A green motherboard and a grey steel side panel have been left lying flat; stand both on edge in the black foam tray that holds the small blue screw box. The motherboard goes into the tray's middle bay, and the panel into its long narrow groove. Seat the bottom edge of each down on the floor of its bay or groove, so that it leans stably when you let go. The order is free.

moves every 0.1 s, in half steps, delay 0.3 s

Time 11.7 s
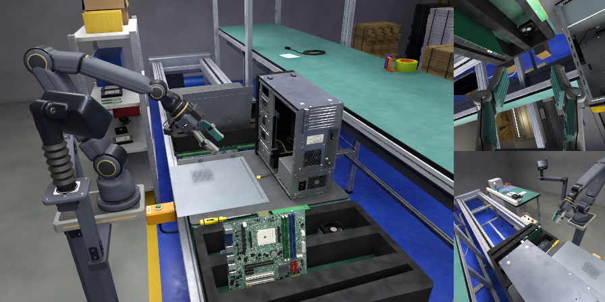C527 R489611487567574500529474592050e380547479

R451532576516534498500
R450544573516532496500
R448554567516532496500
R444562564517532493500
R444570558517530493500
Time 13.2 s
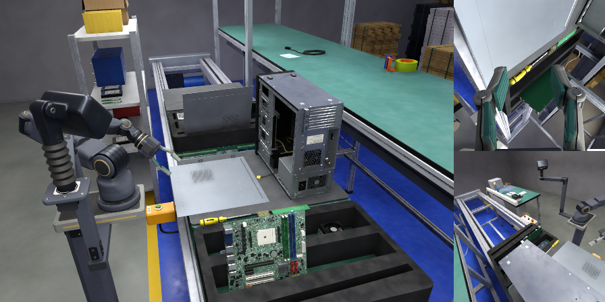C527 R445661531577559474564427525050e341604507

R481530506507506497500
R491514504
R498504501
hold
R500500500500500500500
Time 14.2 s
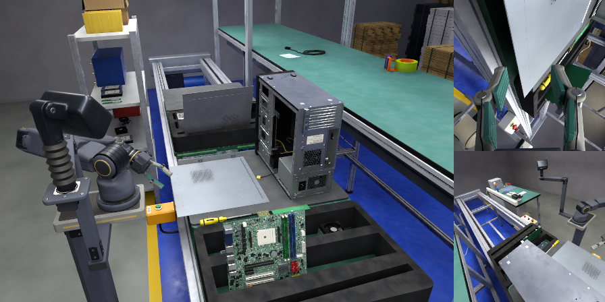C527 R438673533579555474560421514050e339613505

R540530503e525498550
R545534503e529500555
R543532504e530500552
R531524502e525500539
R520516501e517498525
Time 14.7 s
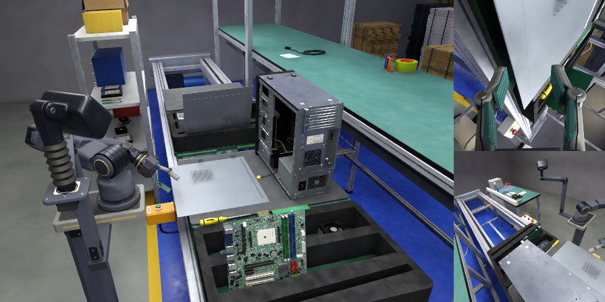C527 R446680533579555473560421514050e344615515

R512506502
R505498502
R505494502
R505494502
R503488501
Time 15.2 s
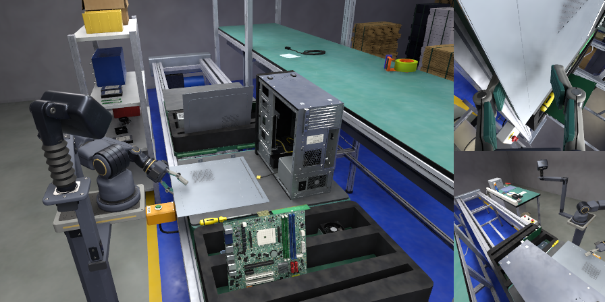C527 R452684534579555474560421514050e348614522

R502478499499500498500
R502462499500500496500
R504446500502500495500
R507432501502500495500
R510424502501500493460
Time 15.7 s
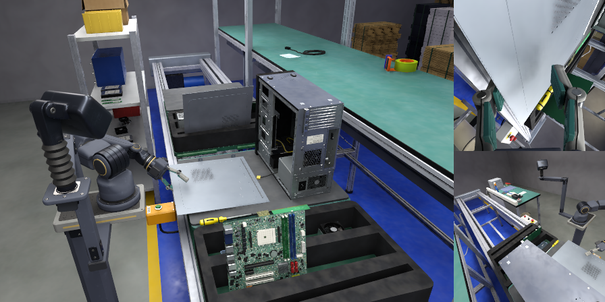C527 R453678534580554474559420513050e348612521

R514420503501500491460
R519420503501500491460e500474489
R521424504501500491500e503476497
R524432505502500490460e504486498
R520450507501500491460e503494501
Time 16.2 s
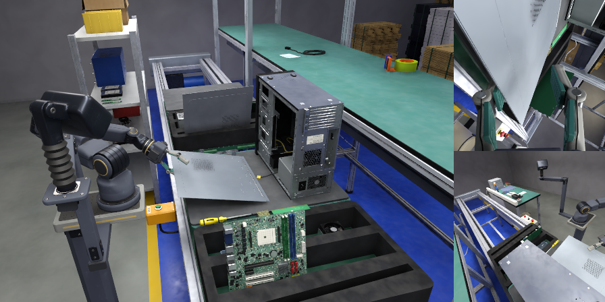C527 R456655535583549474553416512044e346604517

R515468505500500494500
R508484503
hold
hold
hold
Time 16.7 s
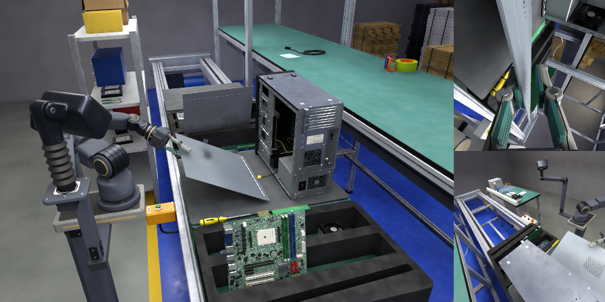C527 R460645536585546475549414511006e347601517

R507488501499500503500
R515476505498500510500
R526460506496500517500
R535446507494498522500
R542430502493492525500
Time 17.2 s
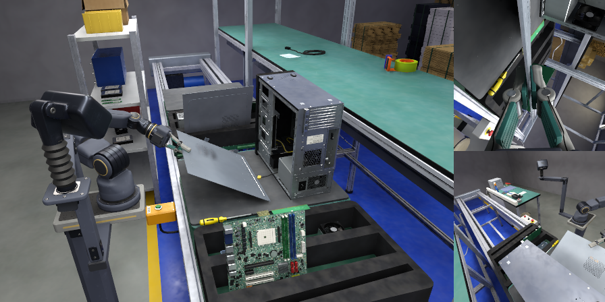C527 R462643536584548474553416512002e350596518

R539416495493486525500
R528408484492482523500
R518400471493478520500e543402422
R516402461496474510500e526424407
R517408452498474505500
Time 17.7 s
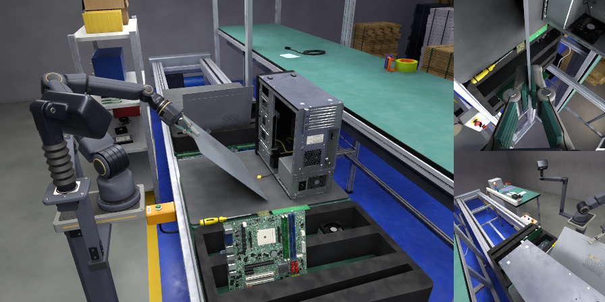C527 R471623535570567477571434524002e367567515

R522416443497478503500
R529424434498482501500
R537432426498486496500
R540434423500488494500
R541434422501488493500
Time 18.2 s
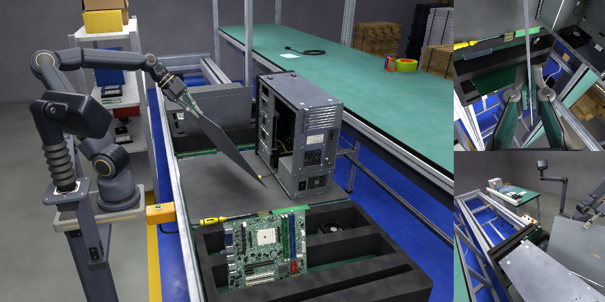C527 R477600520564576490571445544002e375550489

R541436422501488493500
R540434423501488493500
R540434423502488495500
R541436422502488495500
R543438422500486494500
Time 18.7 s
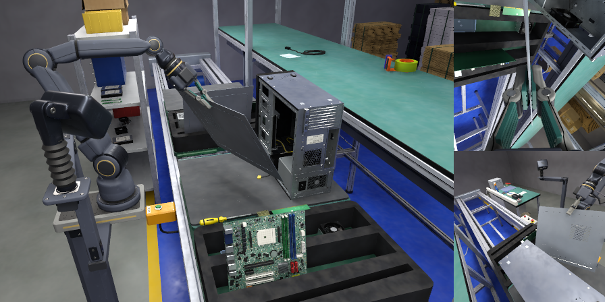C527 R489582495564577500564447555002e380546477

R545444421494486496500
R547454420490484498500
R551466420486482502500
R554476421482480503500
R556482421480478504500
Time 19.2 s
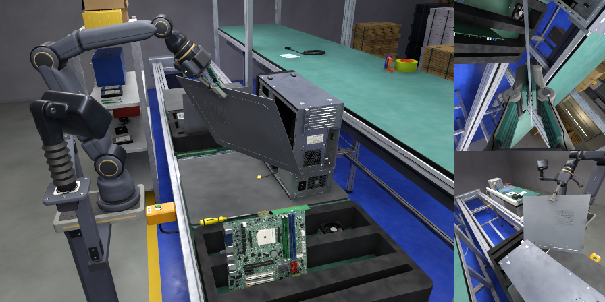C527 R500569475561579507556451567002e393542471

R558482420479478507500
R558482420477478507500
R558484420476478505500
R557486418478476505500
R555492419478474505500
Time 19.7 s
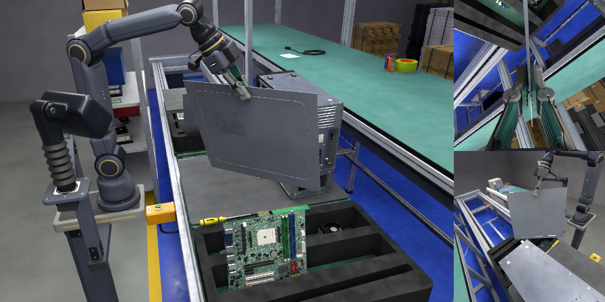C527 R516565453550586504541472587002e420539472

R552508422481474501500
R547524424485472500500
R539540427488468498500
R536552429492466497500
R534558430494466496500
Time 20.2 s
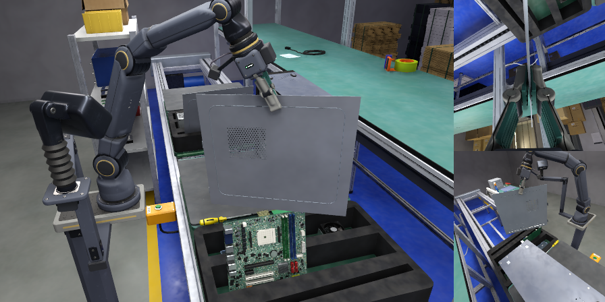C527 R531567430545589500517492598002e447547466

R534562430494468496500
R530564436497470497500
R525566446497474497500
R516560461497480497500
R511552474497488499500
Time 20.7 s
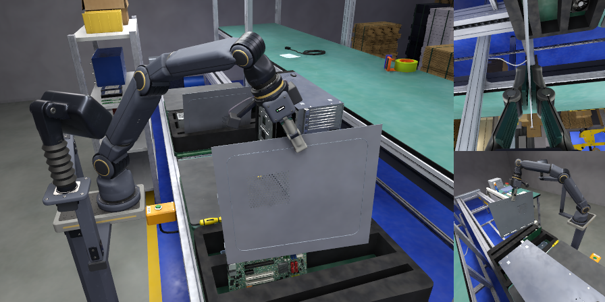C527 R540584410547588510483498599002e459557450

R504538488498494501500
R501524497
R498508501
hold
hold
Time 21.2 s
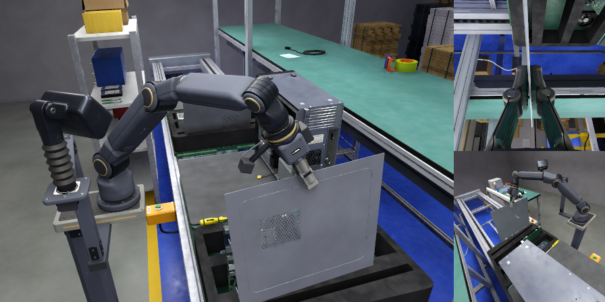C527 R543599404546588513472500596002e462562445

hold
R502504499
R504516500
R506532498501500502500
R507542495
R510550487502500504500
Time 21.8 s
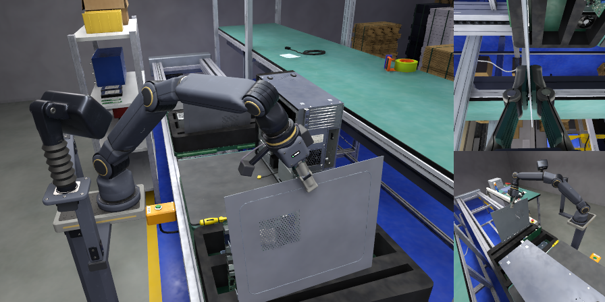C527 R543600404546588513472500596002e462562445

R514550481504500505500
R514548477507500506500
R514548477508500503500
R513548479508500503500
R512546482509500505500
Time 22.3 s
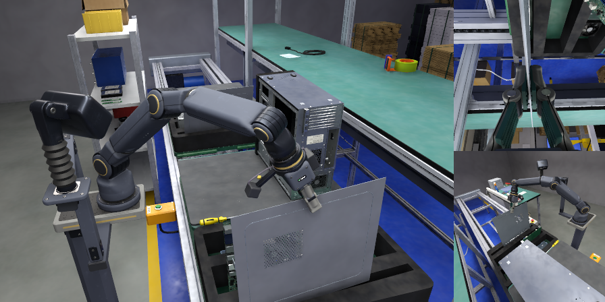C527 R547614401543589516472497596002e467570440

R510540487506500504500
R507532491504500500500
R504520494502500499500
R498510496501500502500
R497510497
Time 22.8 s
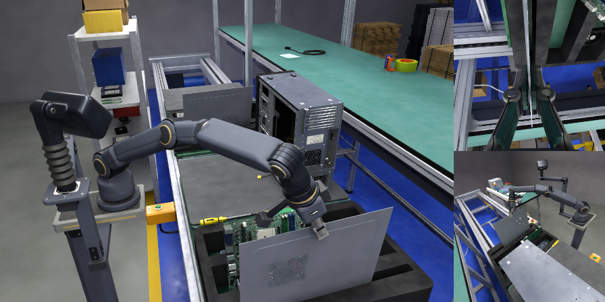C527 R550627396539589522472489595002e472583432

hold
hold
R497512497499500503522
hold
hold
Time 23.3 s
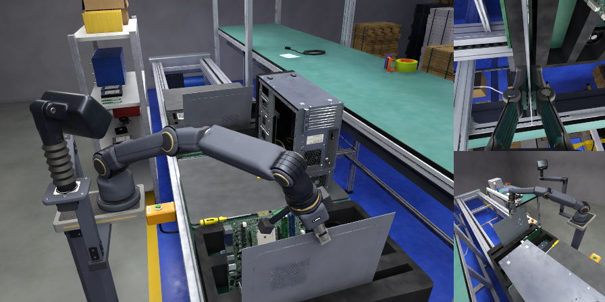C527 R551628396540589523473488595002e472584432

hold
hold
hold
hold
hold
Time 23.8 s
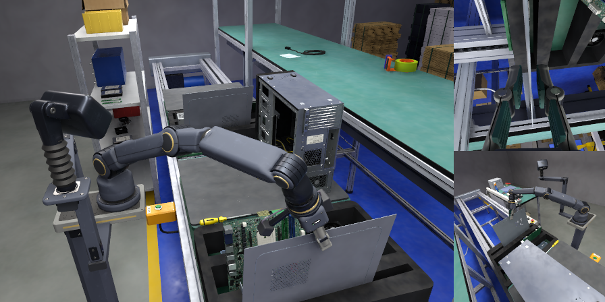C527 R550630395539589522473488595028e473585432

R498496501
R497488499
R496474495500500500522
R492458492
R494452490502500499500
R492464492e502562462
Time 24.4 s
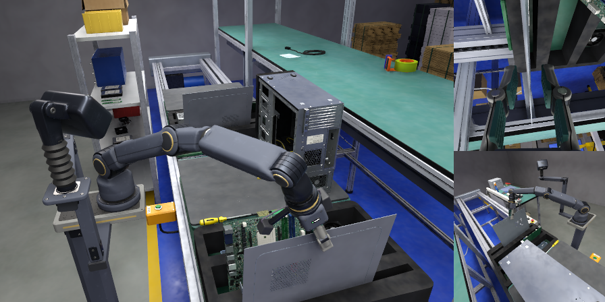C527 R550627395539590522473488595028e472585431

R492484497e501534480
R496496502
R498500501
hold
hold
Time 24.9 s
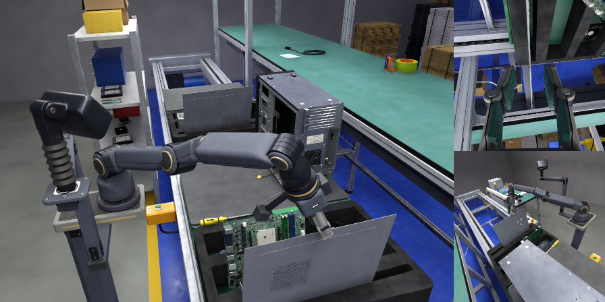C527 R548618393539589523473488595045e472594425

R491494499e492446523
R481488501
R466478501
R447470502498500501500
R432462504
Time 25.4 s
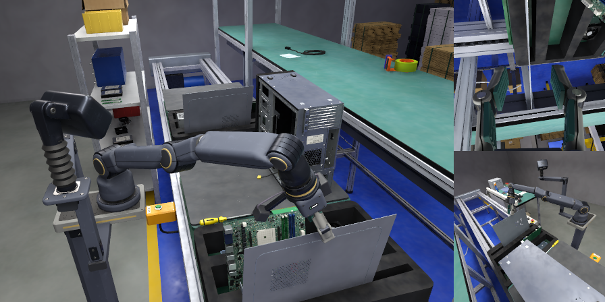C527 R546617394539589523473487595050e470584429

R427460506
R437466504
R458476502
R477488501
R489496500
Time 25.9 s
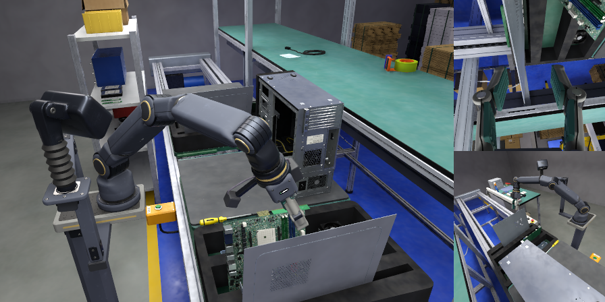C527 R529608395539589522473488595050e459563439

hold
hold
hold
hold
hold
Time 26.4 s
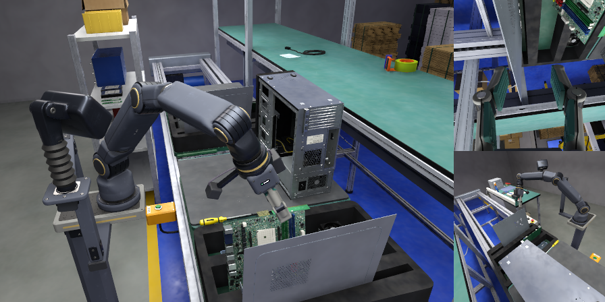C527 R526606395539589522473488595050e457561440

hold
hold
hold
hold
hold
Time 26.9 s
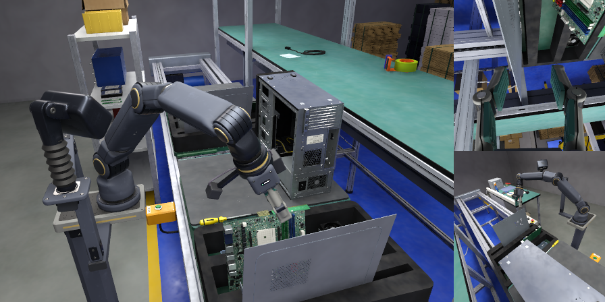C527 R526606395539589522473488595050e457561440

hold
hold
hold
hold
hold
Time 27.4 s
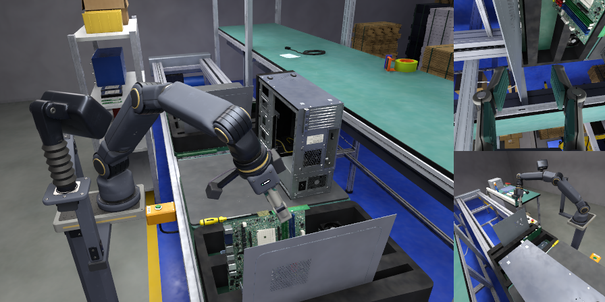C527 R526606395539589522473488595050e457561440

done
